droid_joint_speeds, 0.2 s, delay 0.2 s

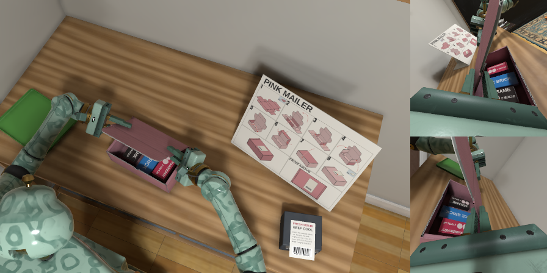R joints 54 47 -51 112 108 -38 -71, 522 -62 976, 32 91 -27, 73 -6 68, 7. L joints 40 26 -14 98 124 -90 -72, 534 107 978, 14 -96 -26, -72 8 -69, 19. Torso joints 265. Base. Camera 107 -379 2100, 41 19 -89, 42 -91 0

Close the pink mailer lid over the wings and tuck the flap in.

[0.00, 0.00, 0.00, 0.01, 0.00, 0.00, 0.00, 1.00, 0.00, 0.03, 0.01, -0.01, 0.04, -0.01, 0.01, 0.72, 0.000, 0.000, 0.000, 0.00]
